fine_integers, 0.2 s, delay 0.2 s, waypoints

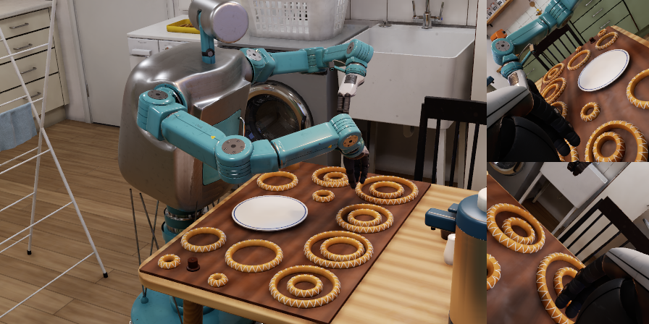R 591 -4 95, 0 7 -100, -1 100 7, 19, tips 15 29 125, 21 64 126, 4 63 125. L 448 251 173, -2 -16 -99, -23 96 -15, 19, tips 15 -30 124, 21 -64 125, 4 -64 125. Base. Camera 1227 -1599 881, -49 78 -39, 86 51 -5
59064,-376,9515,-91,31347,1148,1917,1514,2940,12459,2110,6367,12556,415,6348,12549,44761,25062,17321,3543,-30766,2430,1854,1519,-3016,12439,2107,-6379,12527,424,-6361,12527,0,0,0

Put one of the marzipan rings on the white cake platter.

59018,-378,9577,-93,31337,1157,1846,1515,3038,12405,2106,6331,12574,413,6359,12549,45629,23009,17685,1833,-31119,1377,1865,1527,-2945,12445,2102,-6295,12564,426,-6341,12535,27,-91,-1
